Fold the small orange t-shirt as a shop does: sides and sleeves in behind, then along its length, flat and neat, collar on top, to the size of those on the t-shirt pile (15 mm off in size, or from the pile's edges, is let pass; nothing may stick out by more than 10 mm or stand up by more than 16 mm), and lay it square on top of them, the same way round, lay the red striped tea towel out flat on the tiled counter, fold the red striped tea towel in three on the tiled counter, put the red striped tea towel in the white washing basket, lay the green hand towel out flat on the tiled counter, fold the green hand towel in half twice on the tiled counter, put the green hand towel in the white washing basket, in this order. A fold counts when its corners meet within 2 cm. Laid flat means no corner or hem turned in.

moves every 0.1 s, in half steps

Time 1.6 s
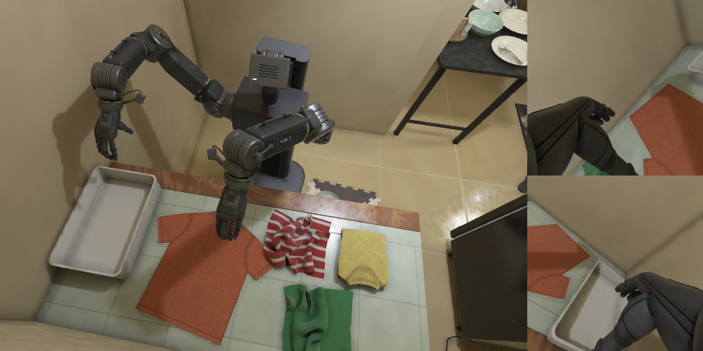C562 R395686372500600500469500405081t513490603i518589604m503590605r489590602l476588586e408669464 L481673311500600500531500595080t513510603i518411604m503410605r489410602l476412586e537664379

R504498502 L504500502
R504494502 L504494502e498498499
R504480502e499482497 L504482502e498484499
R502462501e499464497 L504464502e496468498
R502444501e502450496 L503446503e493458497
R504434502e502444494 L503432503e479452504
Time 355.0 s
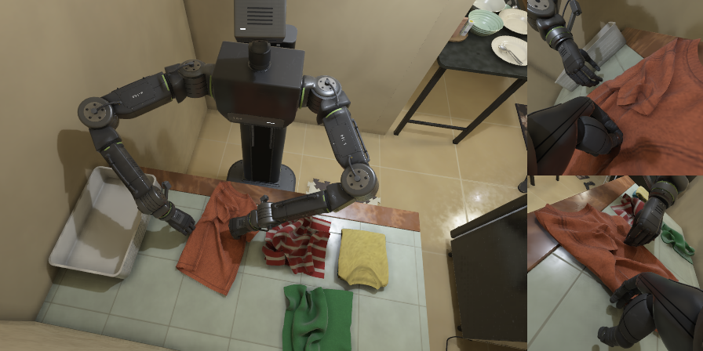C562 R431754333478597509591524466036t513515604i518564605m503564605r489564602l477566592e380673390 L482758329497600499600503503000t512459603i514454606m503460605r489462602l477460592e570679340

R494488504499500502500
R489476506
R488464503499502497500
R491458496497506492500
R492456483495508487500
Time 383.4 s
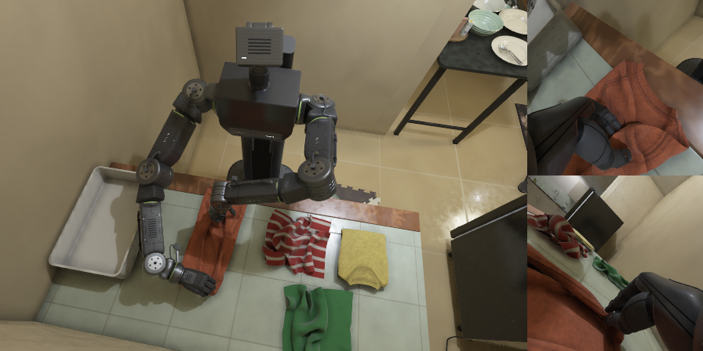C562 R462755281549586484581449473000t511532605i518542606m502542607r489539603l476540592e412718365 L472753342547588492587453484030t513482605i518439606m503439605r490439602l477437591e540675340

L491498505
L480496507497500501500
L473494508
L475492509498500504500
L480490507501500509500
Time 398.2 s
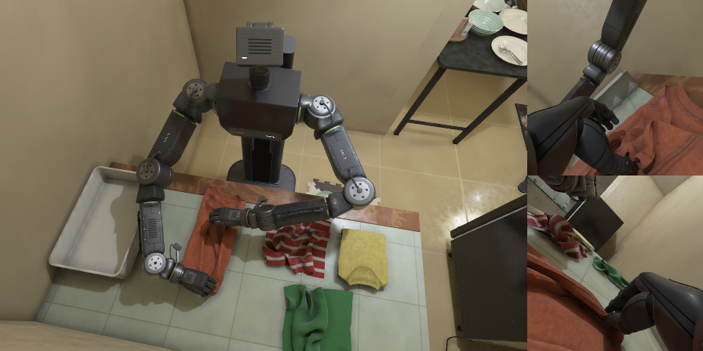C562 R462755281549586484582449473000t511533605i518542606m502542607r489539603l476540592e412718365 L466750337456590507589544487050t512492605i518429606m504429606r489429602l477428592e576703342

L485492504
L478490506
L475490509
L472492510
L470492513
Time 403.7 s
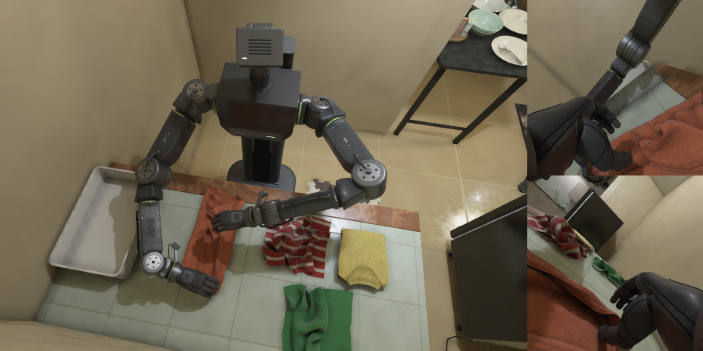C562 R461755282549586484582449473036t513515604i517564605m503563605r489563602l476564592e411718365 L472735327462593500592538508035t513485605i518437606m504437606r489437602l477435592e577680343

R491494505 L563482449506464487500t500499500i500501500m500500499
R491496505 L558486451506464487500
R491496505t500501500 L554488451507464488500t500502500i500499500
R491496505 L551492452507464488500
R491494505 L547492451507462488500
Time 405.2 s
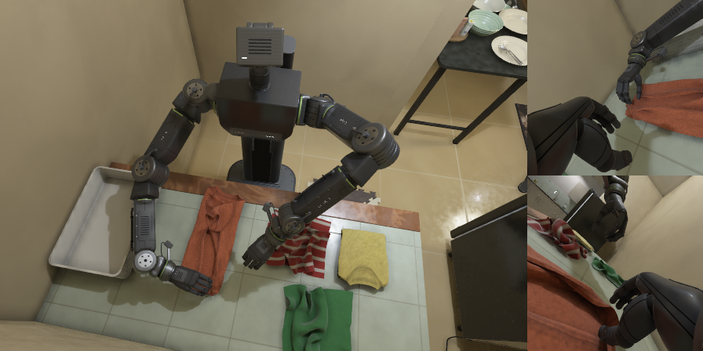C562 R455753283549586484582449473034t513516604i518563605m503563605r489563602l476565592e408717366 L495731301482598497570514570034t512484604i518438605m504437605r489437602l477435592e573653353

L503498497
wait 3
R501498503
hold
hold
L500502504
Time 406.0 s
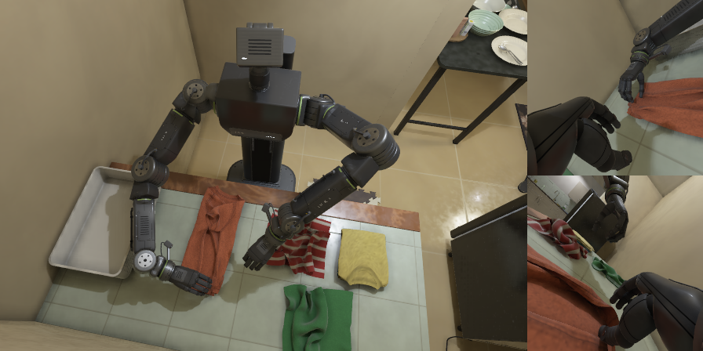C562 R455753283549586484582449473034t513516604i518563605m503563605r489563602l476565592e408717366 L496731300483599497568514572034t512484604i518438605m504437605r489437602l477435592e574654353

hold
hold
hold
hold
Lt508496501i500493500m500498501
Lt531481496i501480499m500489502r500492501l500498500
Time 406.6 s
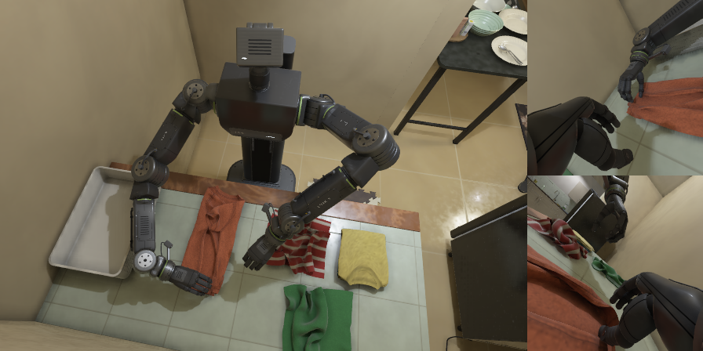C562 R455753283549586484582449473034t513516604i518563605m503563605r489563602l476565592e408717366 L496731300483599497568514572034t514483605i518436605m504437605r489437602l477435592e574654353

Lt543463484i503456488m500459498r499477501l497490498
Lt534450469i504456481m500444486r497459493l493477492
Lt505447463i503467479m500457484r497454482l492470485
Lt491463472m500476483r497468480l494476485
Lt487481486i501493493m500490490r499485487l497486489
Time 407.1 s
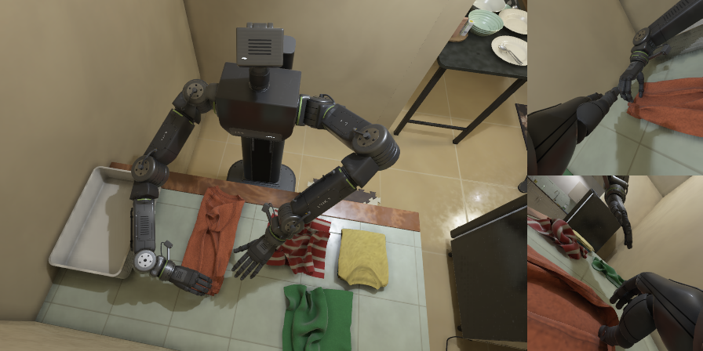C562 R455753283549586484582449473034t513516604i518563605m503563605r489563602l476565592e408717366 L496731300483599497568514572025t553416564i522382583m503375590r485382586l468402577e574654353

Lt492494497m500494494r500496495l498493493
L498500504t496498500r500497496
L494504515499502502500e508514492
L487510529497506503500l500499499e523532488
L482516542494510504500t501500500e535552485
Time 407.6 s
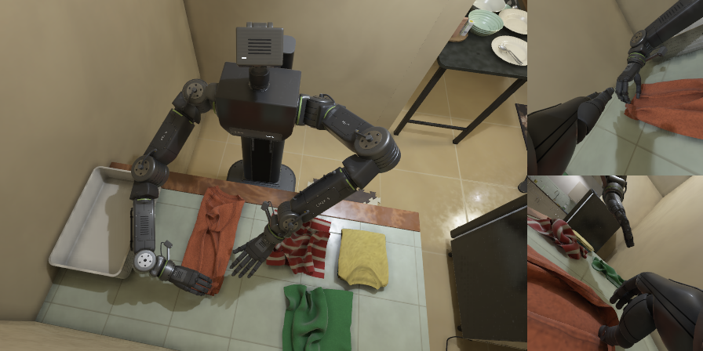C562 R455753283549586484581449473034t513516604i518563605m503563605r489563602l476565592e408717366 L494732303482598496569515571025t547413563i522380582m503371586r486381586l466397571e575656352

R501498503 L479520550493512506500e538566482
L475522553491514507500e534568482
L474524556491516507500t499500500e527566483
L470526561491516507500t499499500e520564485
L469528563490518509500t498499500e515564485
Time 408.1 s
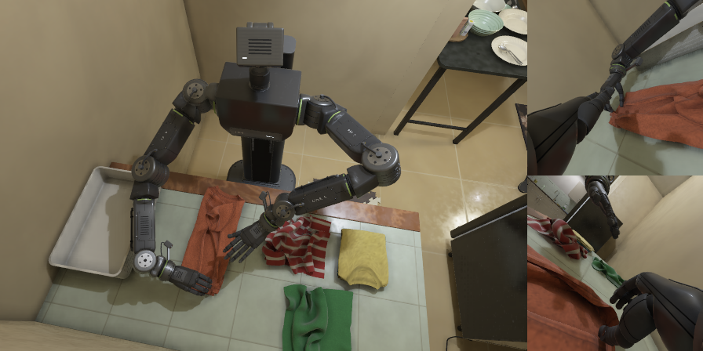C562 R455753283549586484582449473034t513516604i518563605m503563605r489563602l476565592e408717366 L489737313478597492575522563025t548413563i522380582m503371586r486381586l467397571e583669349

L468530565490518509500
L467532566490518509500t501500500
L466534568490518509500
L466534568490520509500
L466534570490520509500t499500500
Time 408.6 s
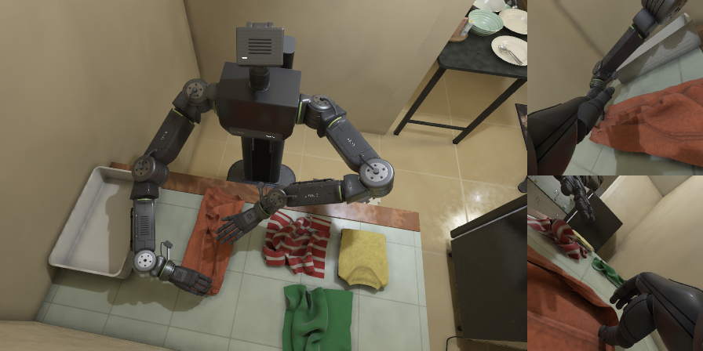C562 R455753283549586484582449473034t513516604i518563605m503563605r489563602l476565592e408717366 L481745327471595488582531549025t548413563i522380582m503371586r486381586l467397571e584683346

L465536572492520509500
L467536573492518509500t498499500
L467534573493518510500e482566492
L469534567493518510500t500499500e478564495
L468536558493518510500t499500500e480560496
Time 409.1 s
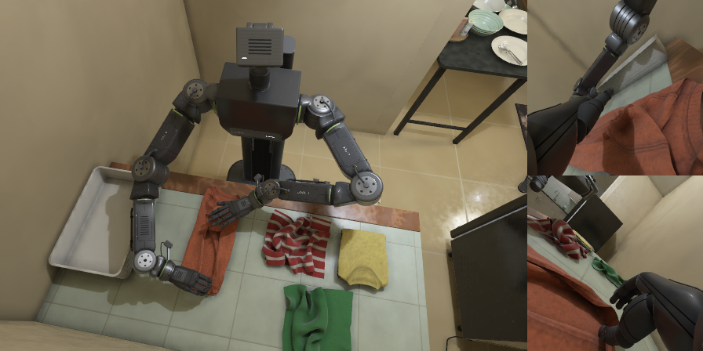C562 R455753283549586484582449473034t513516604i518563605m503563605r489563602l476565592e408717366 L474751341464592487585539537024t547413563i522380582m503371586r486381585l467397571e581697344

L472538545494516508500t498499500
L473538532495514507500t499500500
L475540518496508505500t495498500
L476540505t499500500
L483530499t502500500
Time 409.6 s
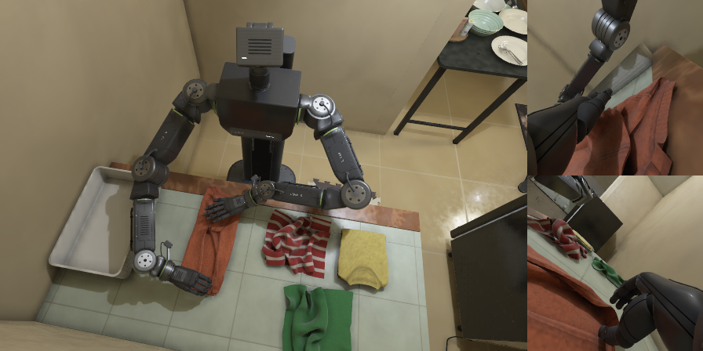C562 R455753283549586484582449473034t513516604i518563605m503563605r489563602l476565592e408717366 L468761346459590487586543528024t544412563i522380582m503371586r486381585l467397571e577709344

L492516499
hold
Lt501500500
Lt499500500
Lt499500500
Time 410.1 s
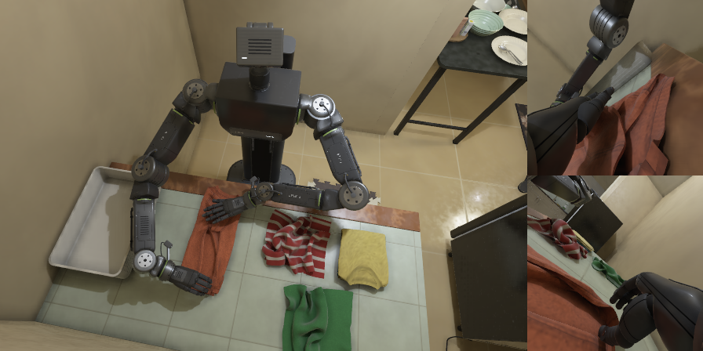C562 R455753283549586484582449473034t513516604i518563605m503563605r489563602l476565592e408717366 L467762346458590487586544528025t548413562i522380582m503371586r486381585l467397571e576711344

Lt499500500
hold
L502498501
hold
Lt501500500
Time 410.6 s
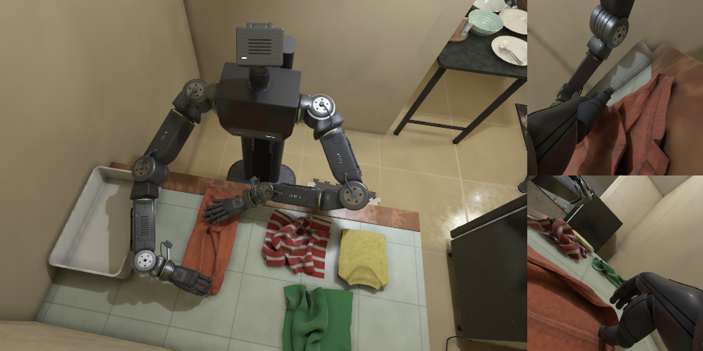C562 R455753283549586484582449473034t513516604i518563605m503563605r489563602l476565592e408717366 L467762346458590487586544528024t546413562i522380582m503371586r486381585l467397571e576711344

L500500500
Lt500500501r500498497
Lt499500500
hold
Lt498499500
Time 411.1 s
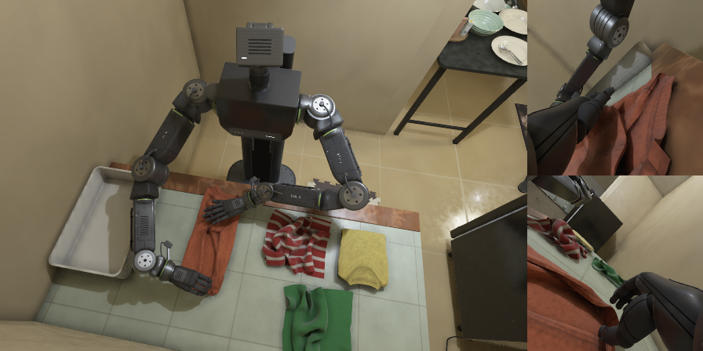C562 R455753283549586484582449473034t513516604i518563605m503563605r489563602l476565592e408717366 L467762346458590487586544528025t548413562i522380582m503371586r486381585l467397571e576711344

L497502501t498499500
L496506500t497499500
L494510499t501500500
L494512499500502500500
L494512499
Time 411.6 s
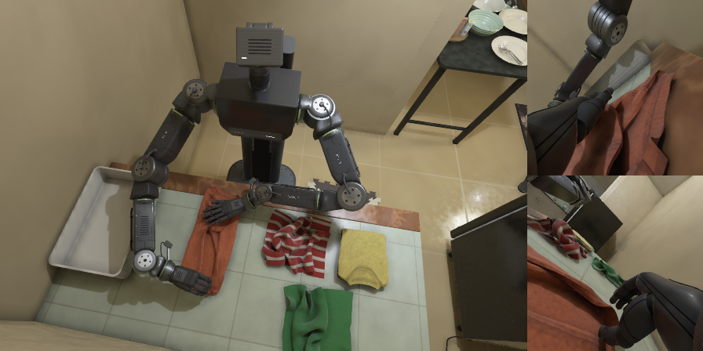C562 R455753283549586484582449473034t513516604i518563605m503563605r489563602l476565592e408717366 L466764346458590487586544527024t547413562i522380582m503371586r486381585l467397571e575712344

L494512499
L496512500
L496512500
L497514501
L497514501
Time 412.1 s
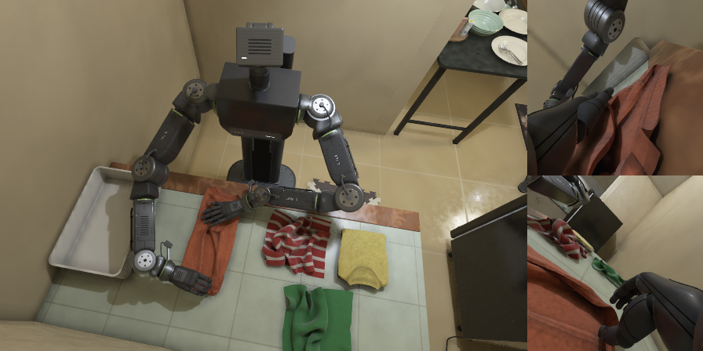C562 R455753283549586484582449473034t513516604i518563605m503563605r489563602l476565592e408717366 L465767345458590487586544527024t547413562i522380582m503371586r486381585l467397571e573714344

L497514501
L499512502
L499512502
L502514501
L502514501
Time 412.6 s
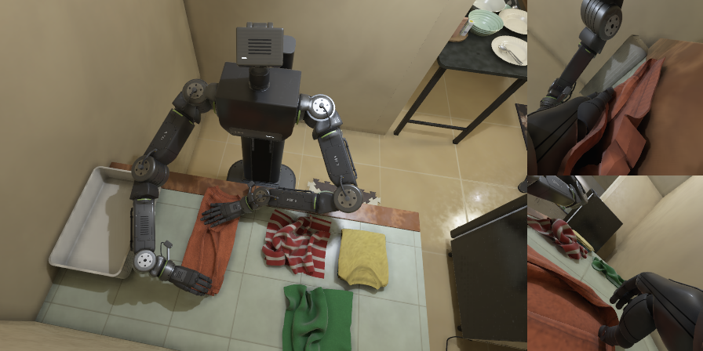C562 R455753283549586484582449473034t513516604i518563605m503563605r489563602l476565592e408717366 L464770345458590487586544527024t547413562i522380582m503371586r486381585l467397571e573717344

L501514503
L501514503
L501514503r499497496
L502512501r499497495
Lr499499498
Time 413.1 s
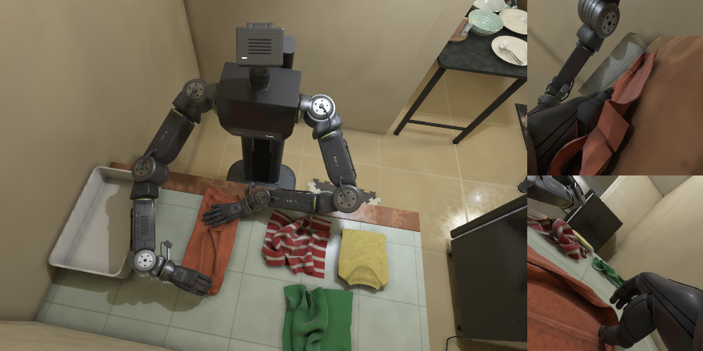C562 R455753283549586484582449473034t513516604i518563605m503563605r489563602l476565592e408717366 L465772345458590487586544527025t547413562i522380581m503371585r485378582l467397571e573719345

L500504500r499499497
Lr499499497
Lr499499497
Lr500499496
Lm501501501r500499495
L499506502t499500500r500499495
L501508503500500500500r500499499
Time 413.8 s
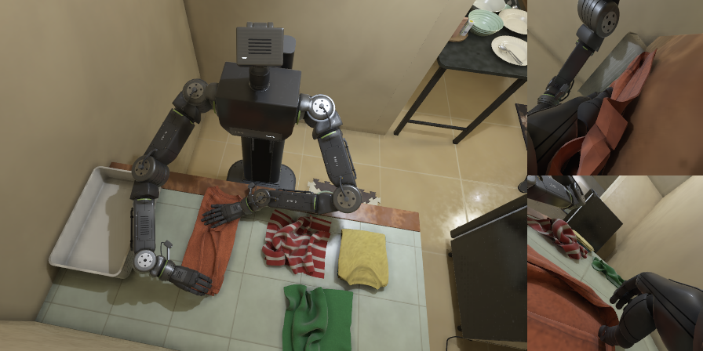C562 R455753283549586484582449473034t513516604i518563605m503563605r489563602l476565592e408717366 L464773345458590487586544527025t547413562i523379581m504371585r485377578l467397571e573720346

L501508503r500498499
L502510501r500502505
Lt501501501m500502502
Lt502501501i500501502
L501510503
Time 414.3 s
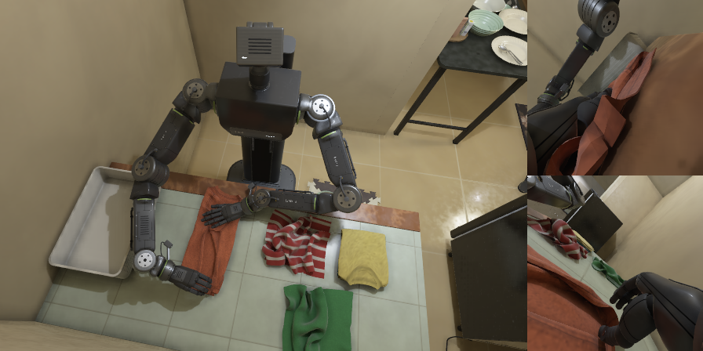C562 R455753283549586484582449473034t513516604i518563605m503563605r489563602l476565592e408717366 L464773345458590487585544527025t545412562i523379580m504370584r485377580l467397571e573720346

Lm500503503r500502502
Lt501501501i500502502
L500512500r501502502
Lm500503503r501502503l500501501
Li500502502m500503504
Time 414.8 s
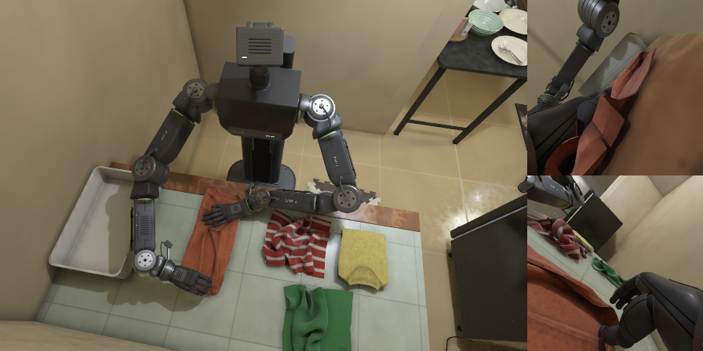C562 R455753283549586484582449473034t513516604i518563605m503563605r489563602l476565592e408717366 L464773345457590487585545527025t546413562i522379581m504371584r485378581l467397571e573721346

hold
hold
L502496501
L502482501r500503503
L500466500500498496500i500502502
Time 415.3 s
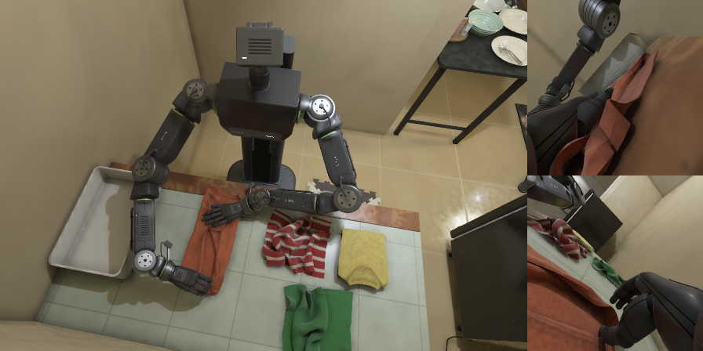C562 R455753283549586484582449473034t513516604i518563605m503563605r489563602l476565592e409717366 L465772345458590487586544527024t547413563i522380582m504372587r485380583l467397572e574720346

L502452501
L507446499502494494500i500499499m500499499r500499499l500499499
L516444494502492494500t500499499m500498498r500498498
L525444487503490493500m500498498
L535444480505488493500e520428493
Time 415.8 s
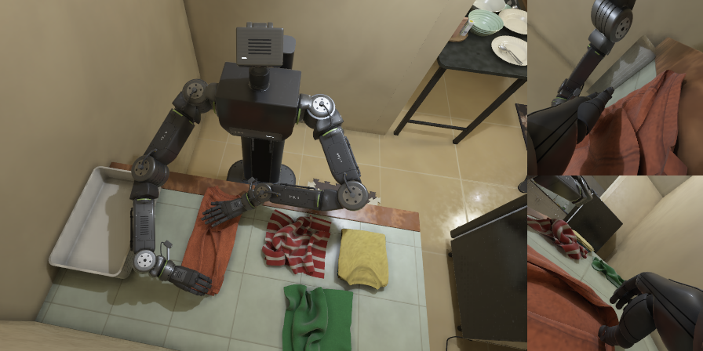C562 R455753283549586484582449473034t513516604i518563605m503563605r489563602l476565592e408717366 L467760343462592486586540532024t547413562i523380581m504371586r485379582l467396571e574710343

L541446474506486492500e525426498
L542448472506486492500e525430502
L539452469508484492500e526436505
L537454464510482491500
L536456461510480491500
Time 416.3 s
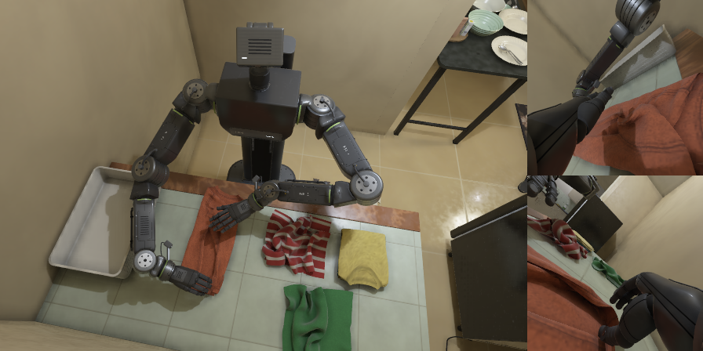C562 R455753283549586484582449473034t513516604i518563605m503563605r489563602l476565592e408717366 L476750336469594488583533544024t547413562i523380581m504371586r485379582l467396571e580695343

L534456456510480491500
L533460453510480491500
L530462450510480491500
L528466449510482491500
L527470446508482492500
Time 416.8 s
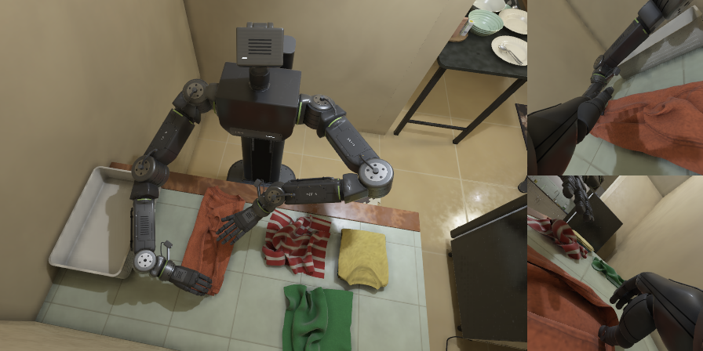C562 R455753283549586484582449473034t513516604i518563605m503563605r489563602l476565592e408717366 L483742326476597492578524558024t547413562i523380581m504371586r485379582l467396571e583683345

L525474446508484492500e499452508
L524476449508484492500e497454507
L522480453507486494500e493462506
L518482458505486493500e494470504
L513490471e493482501
